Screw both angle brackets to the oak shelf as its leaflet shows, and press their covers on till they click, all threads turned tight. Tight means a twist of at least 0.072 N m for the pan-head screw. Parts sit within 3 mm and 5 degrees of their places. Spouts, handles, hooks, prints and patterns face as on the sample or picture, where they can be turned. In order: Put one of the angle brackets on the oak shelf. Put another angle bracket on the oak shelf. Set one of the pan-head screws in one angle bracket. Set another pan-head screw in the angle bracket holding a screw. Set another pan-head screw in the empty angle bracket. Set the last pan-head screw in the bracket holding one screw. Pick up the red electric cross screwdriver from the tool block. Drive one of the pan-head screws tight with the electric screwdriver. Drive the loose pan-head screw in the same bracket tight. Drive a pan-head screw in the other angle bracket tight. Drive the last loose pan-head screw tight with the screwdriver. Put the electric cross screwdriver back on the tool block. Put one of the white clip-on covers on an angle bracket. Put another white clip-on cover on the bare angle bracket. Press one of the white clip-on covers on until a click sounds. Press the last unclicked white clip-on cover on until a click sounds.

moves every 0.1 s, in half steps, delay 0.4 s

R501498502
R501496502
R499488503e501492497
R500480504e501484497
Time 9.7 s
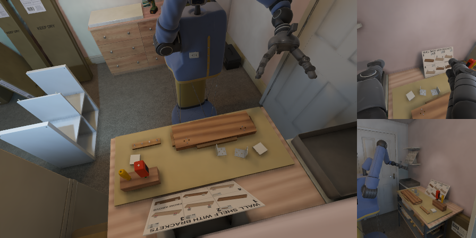C555 R593612373485530406401503517152t500408677i515590678m485590678e516530474

R500470504e502474495
R501464502e502468495
R501456502e500460496
R501450502e499458498
R499446503e497456499
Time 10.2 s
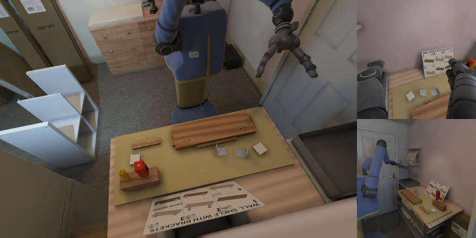C555 R593610373485530406401503517152t500408677i515590678m485590678e516527474

R499448503e499458498
R501452504e500458496
R501456504e502460495
R501456502e500460496
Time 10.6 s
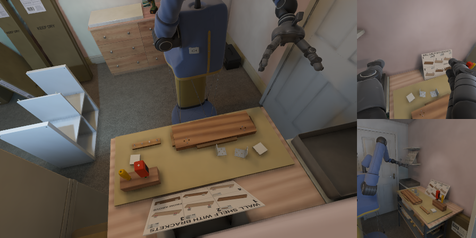C555 R594602373485530406401503517152t500408677i515590678m485590678e516520474

R499458503e503460497
R500456504e503458497
R501452504e503458497
R501452504e500458496
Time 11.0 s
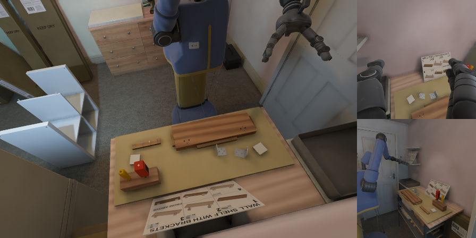C555 R593592373485530406401503517152t500408677i515590678m485590678e516511474

R501454502e500458496
R499454503e501458497
R499456503e503460497
R500458504e502460495
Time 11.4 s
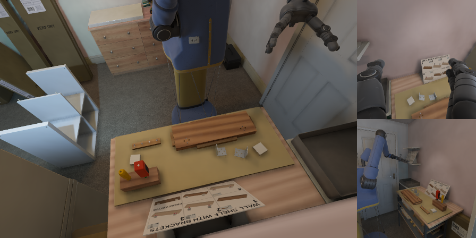C555 R594581373485530406401503517152t500408677i515590678m485590678e516499474

R501456504e502460495
R501456502e503460497
R501456502e501460497
R500458504e502460495
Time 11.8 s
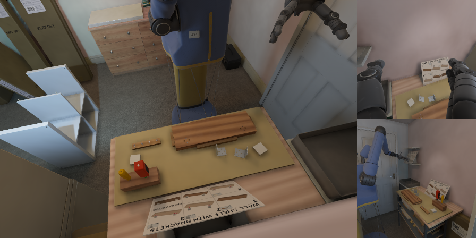C555 R593572373485530406401503517152t500408677i515590678m485590678e516490474

R500452504e500458496
R501454504e500458496
R501456502e503460497
R501456502e503460497
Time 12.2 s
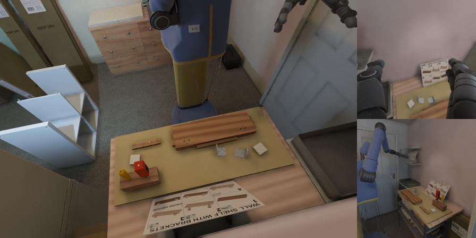C555 R593564372485530406401503517152t500408677i515590678m485590678e516481474

R500456504e502460495
R500456504e502460495
R501456504e502460495
R501456502e503460497
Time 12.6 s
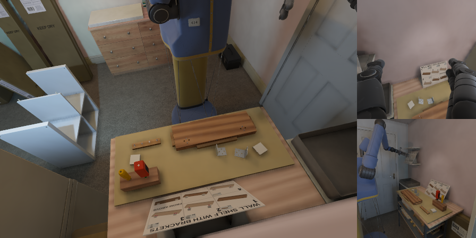C555 R593555372485530406401503517152t500408677i515590678m485590678e516472474

R499460503e504460494
R500468504e506464493
R501478504e506476493
R501488504e503490497
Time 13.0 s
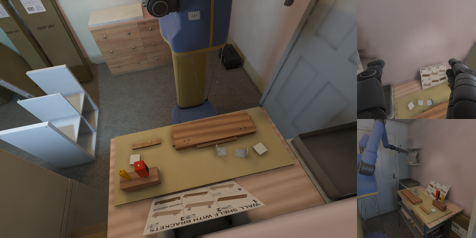C555 R593547373485530406401503517152t500408677i515590678m485590678e516466474

Re501498497
hold
hold
hold
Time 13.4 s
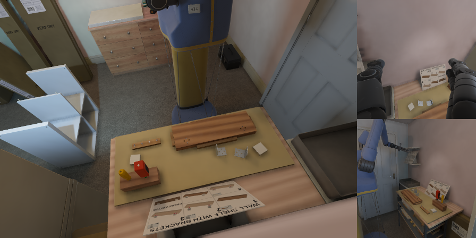C555 R593540373485530406401503517152t500408677i515590678m485590678e516458474

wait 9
R501496502497506480500t500507500i500493500m500493500e503500503
R501496502493514455500t500512500i500488500m500488500e509498522
R500496504489522432500t500511500i500489500m500489500e508500514
R500498506487528415500t500509499i500490499m500490499
R500498504486530409500t500507499i500490499m500490499
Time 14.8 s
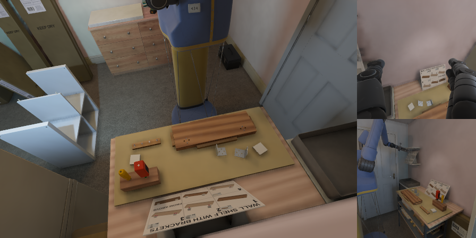C555 R593540373485530406402505517152t500408677i515590678m485590678e516457474

R500500500486530407500t500506500i500489500m500489500e497508469
R500498500484530408500t500506500i500488500m500488500
R501496504486530407500t500507500i500488500m500488500
R500496506487528415500t500508500i500488500m500488500e501502491
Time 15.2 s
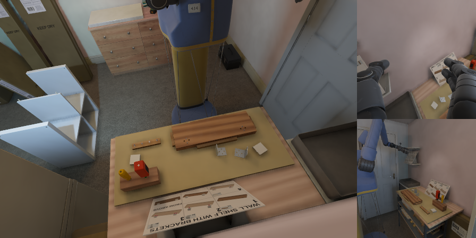C555 R593540373485531406422555530130t500422677i515575678m485575678e516458473

R500496504489524432500t500508500i500488500m500488500e511496524
R500502504494518451500t500508500i500488500m500488500e512496525
R497512503501510474500t500509500i500488496m500488496e504498511
R491532493508504486500t500509500i500488490m500488490e499500503
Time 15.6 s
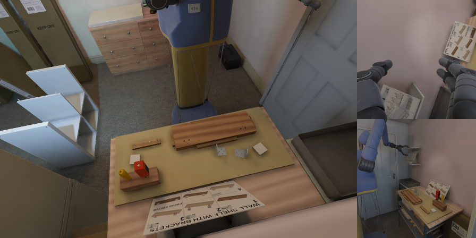C555 R593540372485531406481592533108t500431677i515561678m485561678e515458469

R482554486516504487500t500510500i500487484m500487484e488502481
R473574480523508482500t500509500i500489486m500489486e475508445
R467588476526510479500t500511494i500489492m500489492e463516416
R467598474527512477500t500512489i500490497m500490497e457524401
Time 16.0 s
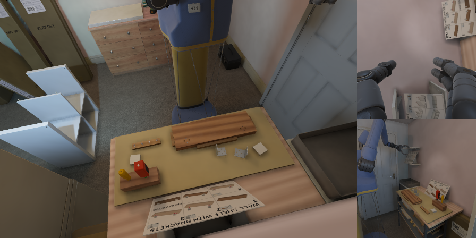C555 R593542372485533407513594531083t500441677i515546676m485546676e516457474

R467600476529514476500t500512485i500494499m500494499e453528396
R468600478529516476500t500513487i500494499m500494499e453534396
R468600478530516478500t500510492e451540395
R467600476531516480500t500507497e451546395
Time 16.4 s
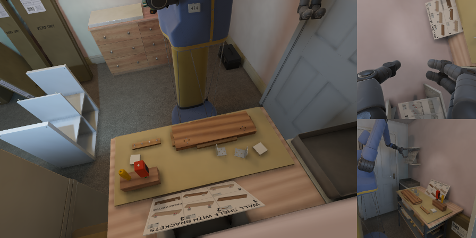C555 R587559367485549414528585544055t500454674i515531661m485531661e510460459

R468600474531518480500t500505499i500499500m500499500e451552397
R469598475530518482500t500505500e454556402
R472590478526518484500e453562405
R475582480525518486500t500505499i500498499m500498499e452570403
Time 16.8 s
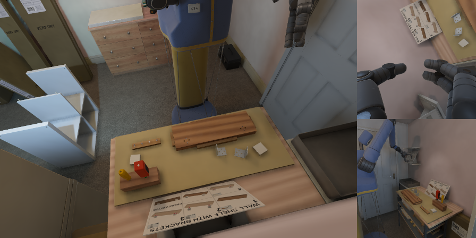C555 R580582362486568429547568556033t500469659i515524660m485524660e500468439

R474588478527518485500t500501500i500499500m500499500e453576405
R471596475528520485500t500502499i500497499m500497499
R468600474529522487500t500499501i500501501m500501501
R468602474530524488500e461586421
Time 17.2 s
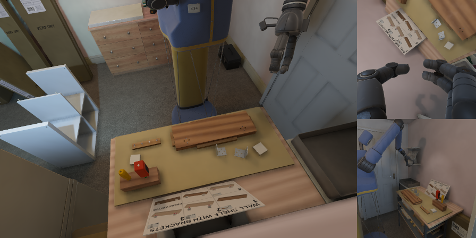C555 R574603356487583446562550560027t500474658i515524660m485524660e490480419

R471602475531524490500e466588428
R471602475531524490500i500501500m500501500e467592431
R470602473529524491500e468598433
R468602472529526493500e474600437
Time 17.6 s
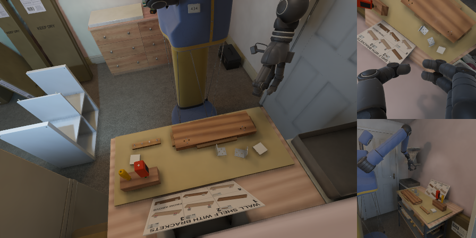C555 R568622352488592463574533559024t500476658i515522659m485522659e483492405

R468604474530526495500e480602443
R468604474531524497500e491604450
R470604473529524497500e497608454
R470602471530526499500e504608460
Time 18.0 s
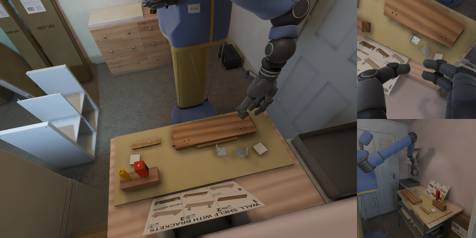C555 R560647345491599489587513548026t500475659i515524660m485524660e474516388

R468604474530526501500e516610464
R470602473529524502500
R473596474527522503500e530628471
R474588478525520503500e537624479
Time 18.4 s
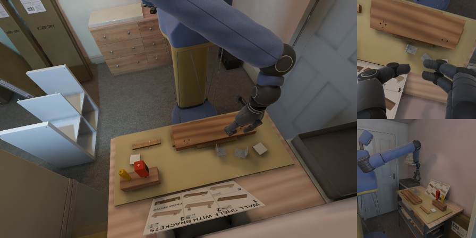C555 R553670340493599514595502533026t500475659i515524660m485524660e473537379

R479574485521516505500
R482558488515512505500
R489538494510510503500
R494524496507506502500
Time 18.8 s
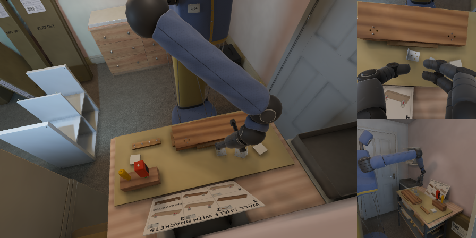C555 R546691334496593536599498516026t500475659i515524660m485524660e478561373

R497510499
R498506501501502502500
hold
hold
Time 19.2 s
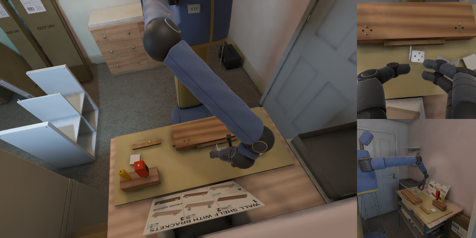C555 R543702331497589546600499507026t500475659i515524660m485524660e483571372

R501496504
hold
hold
hold
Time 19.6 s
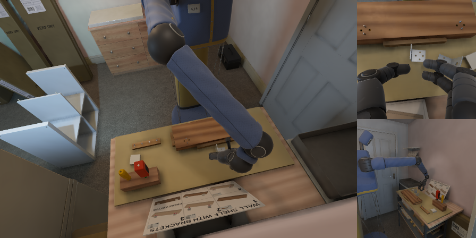C555 R542704331498588547600500506026t500475659i515524660m485524660e486573372

R501496504
R500494506
hold
R500496506
hold
R501498504
hold
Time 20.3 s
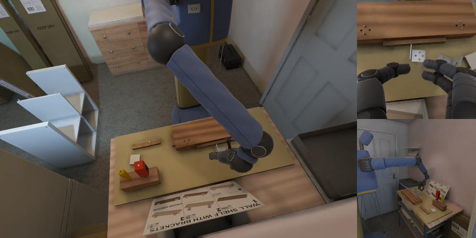C555 R542704331498588547600500506026t500475659i515524660m485524660e485573372

hold
hold
hold
R496498506
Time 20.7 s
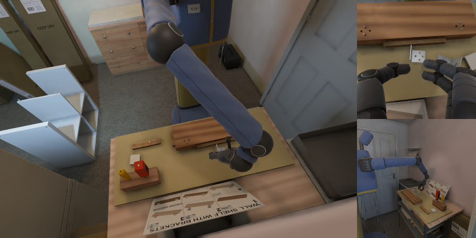C555 R542704331498588547600500506026t500475659i515524660m485524660e485573372

R491500510
R484508515
R480514521499500503500t500505500i500496500m500496500
R482524524t500503499i500498499m500498499
R487530528t500508496i500494497m500494497
R494534528t500501499i500499500m500499500
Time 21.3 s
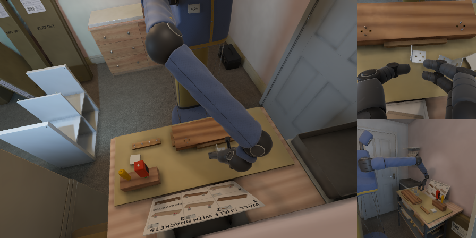C555 R541704332498588547600500506026t500475659i515524660m485524660e482573372

R498536529t500506497i500495498m500495498
R500534528t500499502i500499502m500499502
R500528522t500502500i500497500m500497500
R499520515t500497502i500502501m500502501
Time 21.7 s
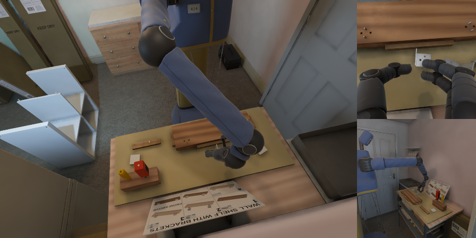C555 R537710337497588547600501506017t500480657i515520658m485520658e477576371

R501514513i500501501m500501501
R502506510t500498501
R502502506
hold
